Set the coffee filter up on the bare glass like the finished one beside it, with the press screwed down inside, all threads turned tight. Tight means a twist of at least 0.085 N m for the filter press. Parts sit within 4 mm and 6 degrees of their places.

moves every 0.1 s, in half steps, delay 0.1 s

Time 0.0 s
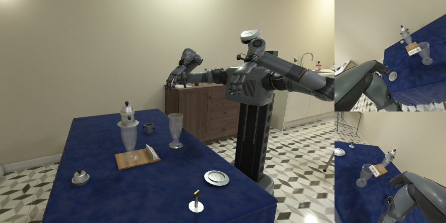C516 R518539542500600500426500433096t517487622i529606624m506607625r482607621e530537638 L589534479500600499574500567096t517513622i529394623m506393625r482393621e679531460

hold
B501500496
B504500485
B509500470
R496502503 B513499455
L493502501 B516499444
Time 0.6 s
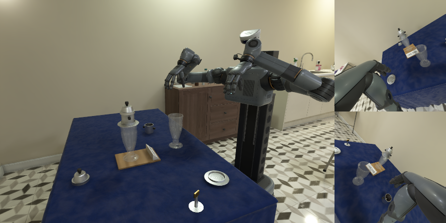C516 R515539548500600500422500437096t517487622i529606624m506607625r482607621e531537642 L581534481500600500578500562096t517513622i529394623m506393625r482393621e672531458

B518499436
L498498504 B520499431
R501498503 B520498428
B520498428
B520499432
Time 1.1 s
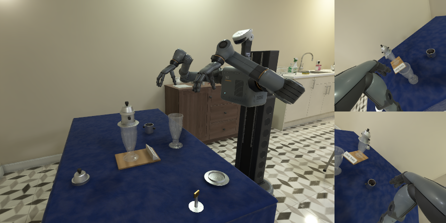C516 R499539582500600500408500462096t517487622i529606624m506607625r482607621e542537669 L543534499500600500593500538096t517513622i529394623m506393625r482393621e621531451

B518499440
R501500498 B515499448
B512499459
R503498499 B508499473
R502498496 L504500497 B504500487
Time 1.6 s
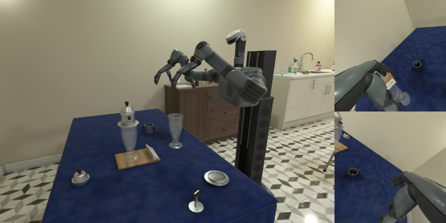C516 R494540605500600500402500478096t517487622i529606624m506607625r482607621e552537682 L523534515500600499598500521096t517513622i529394623m506393625r482393621e594531453

L505500496
hold
R501500498
hold
hold
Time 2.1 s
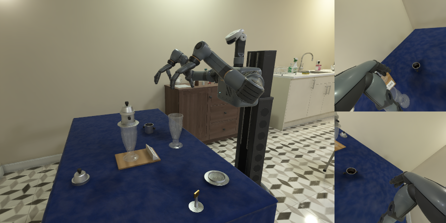C516 R494540606500600500402500479096t517487622i529606624m506607625r482607621e553537683 L523534516500600499598500520096t517513622i529394623m506393625r482393621e590531454

hold
hold
hold
Lr500504501
Lr502523499
Lr505557482
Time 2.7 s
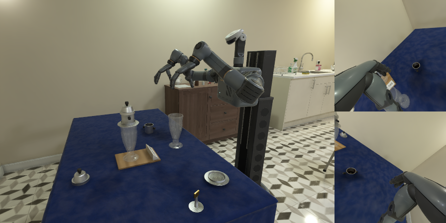C516 R494540606500600500402500480096t517487622i529606623m506607625r482607621e553537683 L523534516500600499598500520096t517513622i529394623m506393625r482394621e590531454

Lr504559457
Lr502538452
hold
Lr500502488
Lr500501494
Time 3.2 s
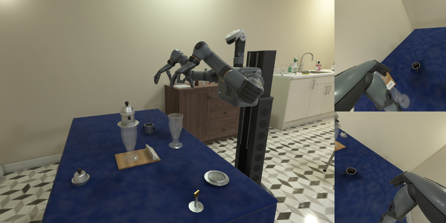C516 R494540606500600500402500480096t517487622i529606624m506607625r482607621e553537683 L523534516500600499598500520096t517513622i529394623m506393625r487460572e590531454

L500502496r500500495
L497508480e527490487
L493516458500504500500
R501500498 L493524430500510500500
L494534410500516500500
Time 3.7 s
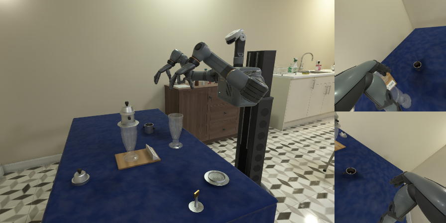C516 R494540606500600500402500480096t517487622i529606623m506607625r482607621e553537683 L522536509500600499598500517096t517513622i529394623m506393625r487460567e600531450

L498542399501524503500
L504546393501534503500e598534487
L511550392499544502500e579556497
L516556395498550499500e559568505
L522560396498554499500
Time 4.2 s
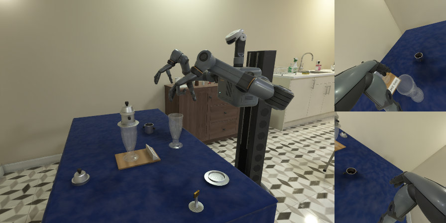C516 R494540606500600500402500480096t517487622i529606624m506607625r482607621e553537683 L522547485499600500600501490096t517513622i529394623m506393625r487460567e620539447

L526560398498556499500
L531562401497552501500
L534562404499544502500
L535564405498534499500
L538566409498524499500
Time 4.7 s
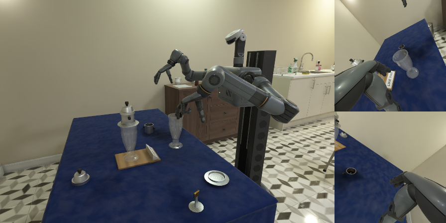C516 R494540606500600500402500480096t517487622i529606624m506607625r482607621e553537683 L530565454498600501582502442096t517513622i529394623m506393625r487460567e629555451

L540564415498516499500
L540564417
L542566418498502499500
L546570420
L546570423
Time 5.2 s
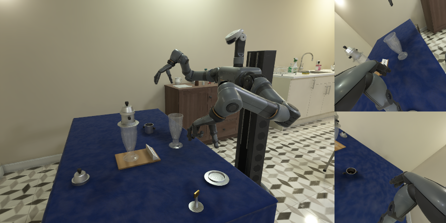C516 R494540606500600500402500480096t517487622i529606624m506607625r482607621e553537683 L540581433498600501576502434096t517513622i529394623m506393625r487460567e633558453

L544566431
L536556447498500499500
L526544464
L514536483
L505528496498500499500
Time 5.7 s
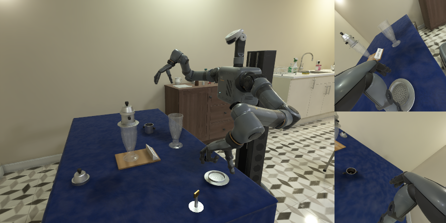C516 R494540606500600500402500480096t517487622i529606623m506607625r482607621e553537683 L551598416498600501575502434096t517513622i529394623m506393625r487460567e634561454

L499514502
hold
hold
hold
hold
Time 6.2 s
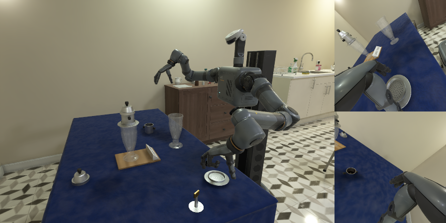C516 R494540606500600500402500480096t517487622i529606624m506607625r482607621e553537683 L551601416499600501575501434096t517513622i529394623m506393625r487460567e634562454

L494510503
L490520506
L493528505502502501500
L497530501
L500528500500500500500
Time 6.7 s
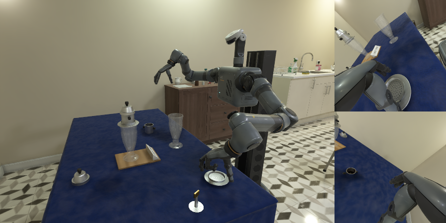C516 R494540606500600500402500480096t517487622i529606624m506607625r482607621e553537683 L550606417499600501575502434096t517513622i529394623m506393625r487460567e633564455

L502524501
L502514501
hold
R500500500
hold
Lt500497501i500502501m500503500
Lt500495501i500504501m500506500
hold
